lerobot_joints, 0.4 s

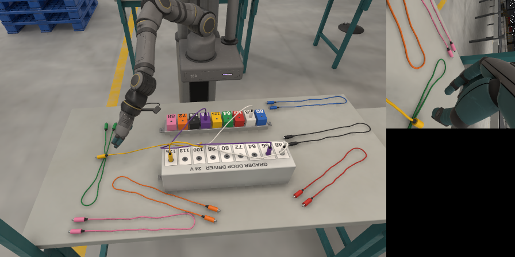R joints 55 56 43 79 86 -38 -141, 574 -324 109, -13 -45 -88, 96 -28 0, 14, tips 13 21 104, 13 58 105, 6 37 62. Torso joints 583. Base. Camera 1148 -104 748, -69 4 -72, 7 100 -1
{"j1.pos": 54.8, "j2.pos": 56.2, "j3.pos": 43.2, "j4.pos": 78.7, "j5.pos": 86.1, "j6.pos": -37.7, "j7.pos": -141.1, "grip.pos": 17, "thumb_x.pos": 12.9, "thumb_y.pos": 20.7, "thumb_z.pos": 104.4, "index_x.pos": 12.8, "index_y.pos": 58.1, "index_z.pos": 105.4, "middle_x.pos": 5.5, "middle_y.pos": 36.7, "middle_z.pos": 62.0, "t1.pos": 583.0, "forward.pos": 0.0, "left.pos": 0.0, "turn_left.pos": 0.0}

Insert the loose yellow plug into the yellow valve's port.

{"j1.pos": 61.1, "j2.pos": 57.7, "j3.pos": 39.3, "j4.pos": 86.4, "j5.pos": 51.7, "j6.pos": -26.9, "j7.pos": -129.3, "grip.pos": 17, "thumb_x.pos": 13.1, "thumb_y.pos": 20.6, "thumb_z.pos": 104.4, "index_x.pos": 12.7, "index_y.pos": 57.9, "index_z.pos": 105.4, "middle_x.pos": 5.6, "middle_y.pos": 36.5, "middle_z.pos": 61.5, "t1.pos": 582.7, "forward.pos": 0.0, "left.pos": 0.0, "turn_left.pos": 0.0}
